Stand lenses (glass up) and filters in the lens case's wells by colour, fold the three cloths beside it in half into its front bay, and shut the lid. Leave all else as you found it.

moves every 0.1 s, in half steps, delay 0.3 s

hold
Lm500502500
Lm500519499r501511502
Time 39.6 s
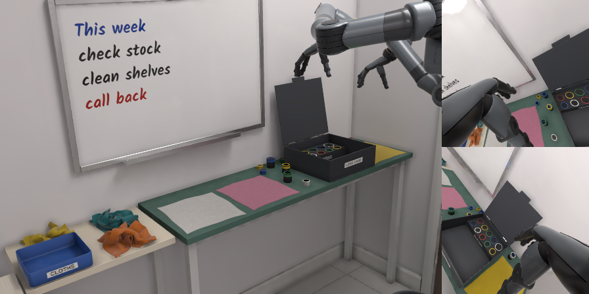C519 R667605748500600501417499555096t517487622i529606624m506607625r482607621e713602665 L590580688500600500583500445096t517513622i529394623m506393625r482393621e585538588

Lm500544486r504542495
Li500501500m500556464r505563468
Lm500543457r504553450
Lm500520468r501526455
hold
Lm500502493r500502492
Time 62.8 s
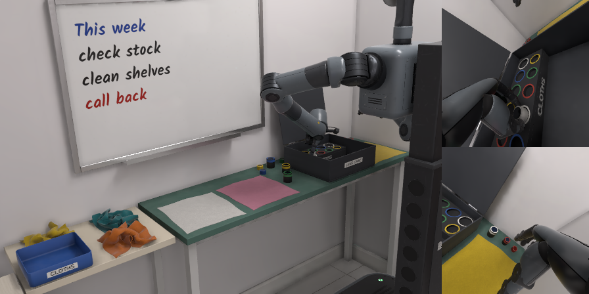C519 R679647786500600501440499580096t517487622i529606623m506607625r482607621e694644693 L598678740481598509485506401013t516475623i525435625m506455563r486457556e547586658

L498500502
L498502502
L500502500
Lt501488497
L500502500
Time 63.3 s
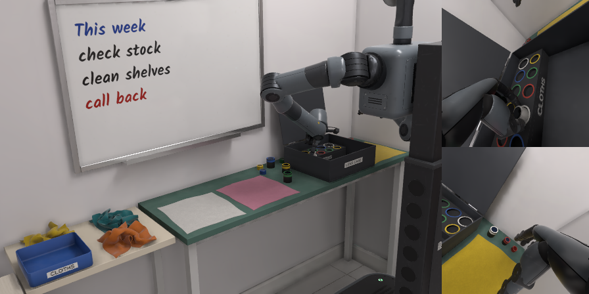C519 R679647786500600501440499580096t517487622i529606623m506607625r482607621e694644693 L597679740481598509485506401014t518475623i525435625m506455563r486457556e547587658

L500504500
L500504500
L500504500
hold
L500506500
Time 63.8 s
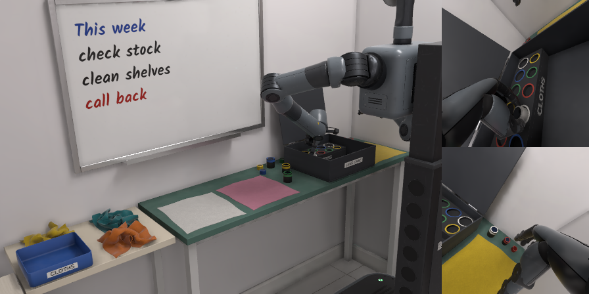C519 R679647786500600501440499580096t517487622i529606623m506607625r482607621e694644693 L598679740481598509485506401014t517475623i525435625m506455563r486457556e548587658

hold
L498500500
hold
hold
L500500500
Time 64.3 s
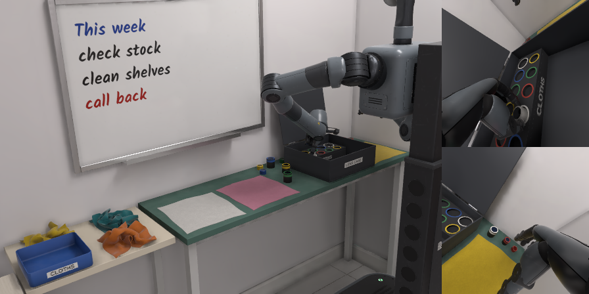C519 R679647786500600501440499580096t517487622i529606623m506607625r482607621e694644693 L598679740480598509485506401014t516475623i525435625m506455563r486457556e548587658

hold
hold
Lt502492499i499509498
Lt501498500i500502500
Lt500501500i500499500
Lt500501500i500499500
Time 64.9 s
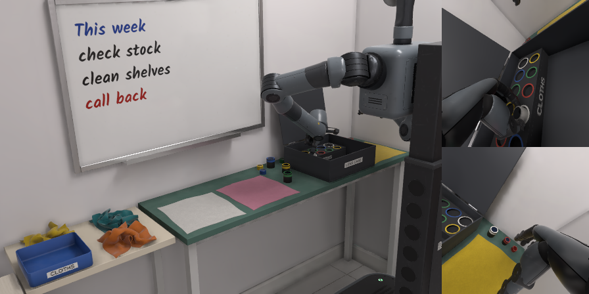C519 R679647786500600501440499580096t517487622i529606623m506607625r482607621e694644693 L598679740481598509485506401014t517475623i525435625m506455563r486457556e548587658

Lt500502500i500498500
Lt500502500i500498500
Lt500505500i500496500
Lt500505500
Lt500505500
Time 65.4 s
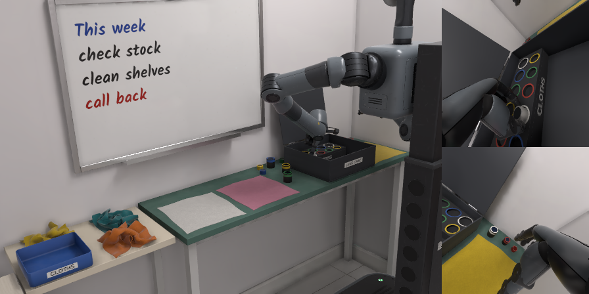C519 R679647786500600501440499580096t517487622i529606623m506607625r482607621e694644693 L598679740480598509485506401017t516477623i525432626m506455563r486457556e548587658

Lt500504500
hold
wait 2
L500490500t501501500
L500476498
L500460500t500498500i500499499m500501504r500501503
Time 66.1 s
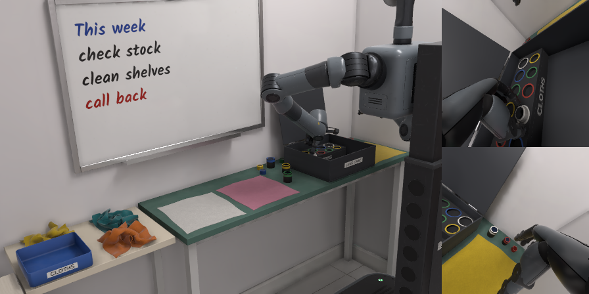C519 R679647786500600501440499580096t517487622i529606623m506607625r482607621e694644693 L598679740480598509485506401024t516482623i526429626m506455563r486457556e548587658

L498448500t500497500m500500506r500503506
L490434498500502502500m500499507r500502507
L478430493t500498500m500500506r500502507e485438481
L459444484500504504500m500500505e483442465
L439466478500506506500m500501504r500500503e484452453
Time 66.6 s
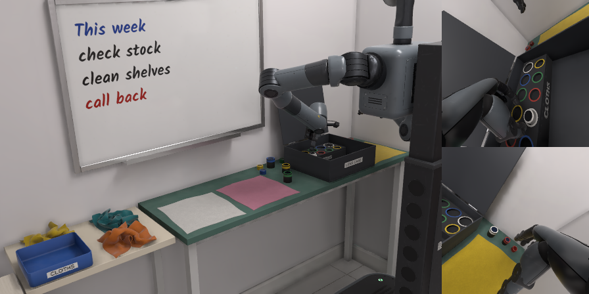C519 R679647786500600501440499580096t517487622i529606623m506607625r482607621e694644693 L596665740480597510484507401023t517480623i526428625m506455569r487459562e545579656

L425486475500506506500m500501503r500500502
L421500475500506506500
L421506473498506506500m500500501
L423508473498506506500
L423506475500506506500
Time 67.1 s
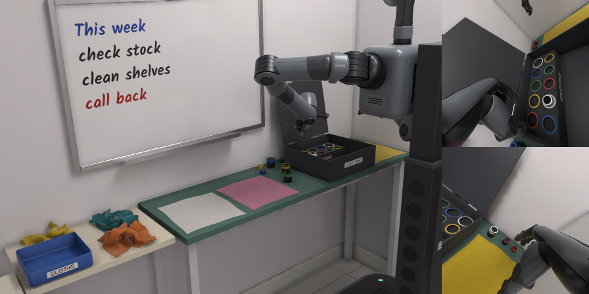C519 R679647786500600501440499580096t517487622i529606623m506607625r482607621e694644693 L578660734475596511479505402021t517480623i526428625m506457575r487460567e541568643

L423506473500508506500e500482458
L421508473500506506500
L423510475500506506500
L425518475500506506500
L427528477500506506500
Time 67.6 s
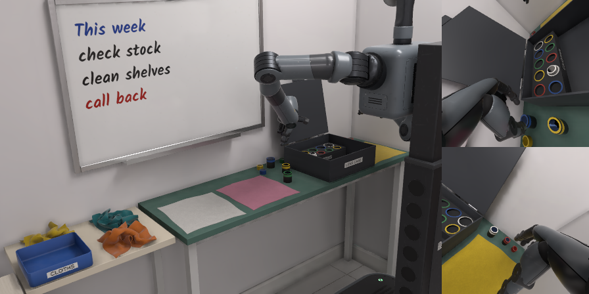C519 R679647786500600501440499580096t517487622i529606623m506607625r482607621e694644693 L557661726471595512473503404021t517480623i526428625m506456575r487460567e540564631

L439546484500504504500
L452558490500502502500
L470562495
L484554497
L490542500
